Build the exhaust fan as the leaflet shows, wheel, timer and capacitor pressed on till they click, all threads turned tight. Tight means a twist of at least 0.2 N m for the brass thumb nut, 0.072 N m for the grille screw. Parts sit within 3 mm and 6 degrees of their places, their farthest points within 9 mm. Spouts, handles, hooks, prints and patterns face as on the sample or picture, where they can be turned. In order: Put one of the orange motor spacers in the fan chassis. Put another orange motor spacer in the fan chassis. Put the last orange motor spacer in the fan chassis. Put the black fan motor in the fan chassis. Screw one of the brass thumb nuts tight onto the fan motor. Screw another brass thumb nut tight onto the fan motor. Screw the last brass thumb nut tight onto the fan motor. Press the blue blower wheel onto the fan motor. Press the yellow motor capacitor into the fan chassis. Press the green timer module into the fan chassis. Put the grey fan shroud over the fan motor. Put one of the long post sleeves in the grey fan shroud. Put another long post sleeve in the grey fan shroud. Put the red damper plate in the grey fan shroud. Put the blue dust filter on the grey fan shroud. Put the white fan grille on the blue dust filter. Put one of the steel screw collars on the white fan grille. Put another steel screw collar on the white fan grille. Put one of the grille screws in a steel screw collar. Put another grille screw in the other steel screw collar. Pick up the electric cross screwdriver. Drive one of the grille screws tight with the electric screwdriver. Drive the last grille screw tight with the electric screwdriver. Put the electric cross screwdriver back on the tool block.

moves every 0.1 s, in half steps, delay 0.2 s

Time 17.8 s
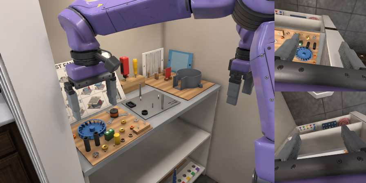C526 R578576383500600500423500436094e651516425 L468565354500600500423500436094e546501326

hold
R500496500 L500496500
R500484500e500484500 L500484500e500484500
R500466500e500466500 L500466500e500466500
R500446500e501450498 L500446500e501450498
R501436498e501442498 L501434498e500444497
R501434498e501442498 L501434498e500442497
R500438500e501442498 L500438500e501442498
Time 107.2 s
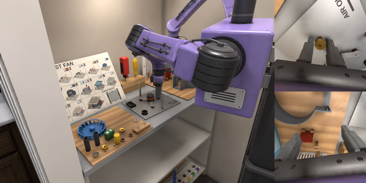C526 R549592533500600500446500416094e602480502 L522625486499600499480499402031e500532415

hold
L500500500500500500500
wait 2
L500500500500546500500e491518496
L500500500500592500500
L500500500500632500500e481536489
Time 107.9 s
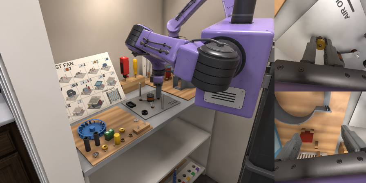C526 R549592533500600500446500416094e602480502 L522625486500600500480499402022e499532415

L500500500498646499500
L500500500498650499500e482542487
L500500500497652500500
L500500500500652500500e487544491
L500500500500652500500
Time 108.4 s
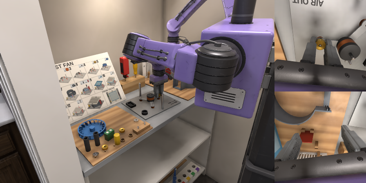C526 R549592533500600500446500416094e602480502 L522625486500600500412500453022e496538413

L500500500500652500500e491538491
L500500500500652500500e493536490
L502500501497652500500
L502500501497652500500e499538492
L502500501497652500500
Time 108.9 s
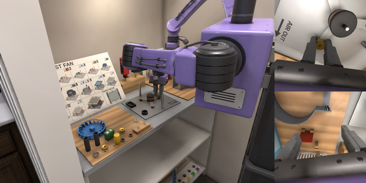C526 R549592533500600500446500416094e602480502 L522625486500600500415500553022e494545411

L502500501498652499500e499534492
L502500501498652499500
L502500501498652499500e502532494
L502500501498652499500
L500500500498652499500e502530494
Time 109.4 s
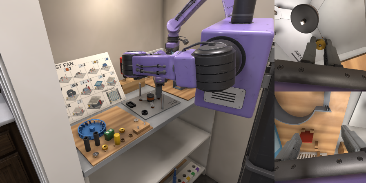C526 R549592533500600500446500416094e602480502 L522625486499600500504500600022e494551409

L500500500497652500500
L501500498499652502500e503528495
L501498498500654500500
L501498498500650500500e503528492
L500500500500462500500
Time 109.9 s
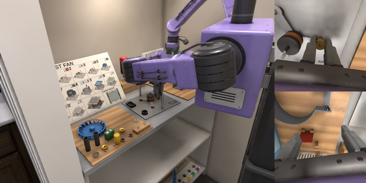C526 R549592534500600500446500416094e602480502 L522625486500600500588500548022e494557408

hold
hold
hold
hold
L500500500500488500510
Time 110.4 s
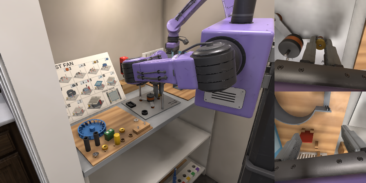C526 R549592533500600500446500416094e602480502 L522625486500600500588501548023e494557408

hold
hold
hold
hold
hold
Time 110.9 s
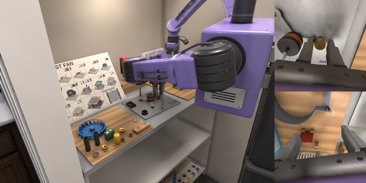C526 R549592533500600500446500416094e602480502 L522625486500600500585501553033e494556408

L500484500
L501468498
L500440500500496500500e490470497
L497420493500492500500e483460493
L483414473500488500500e466452476
L466424444500484500500e447454450
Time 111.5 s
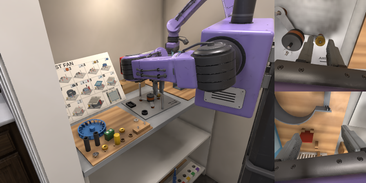C526 R549592534500600500446500416094e602480502 L522620486500600500584500554033e493554408

L447454416500482500500e432468422
L435482395498482499500e427484399
L426506383498482499500e429494383
L425516378498482499500e436498376
L423520377498482499500e447504374
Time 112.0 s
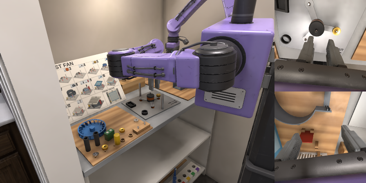C526 R549592533500600500446500416094e602480502 L514609473499600501578500563033e483547398

L426520376498482499500e456504368
L424520375498484499500e467506366
L423520377498484499500e477506363
L423520377498484499500e487502363
L425520378497484500500e497504366
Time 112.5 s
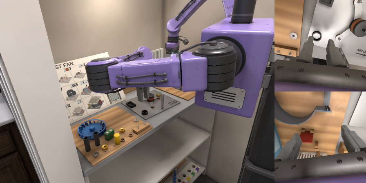C526 R549592533500600500446500416094e602480502 L499612449500600501569500572033e472547373

L426520376497484500500e507502365
L427518379497484500500e517500370
L432518388498484499500e523498381
L441514404500486500500e526496398
L455512426500490500500e523500426
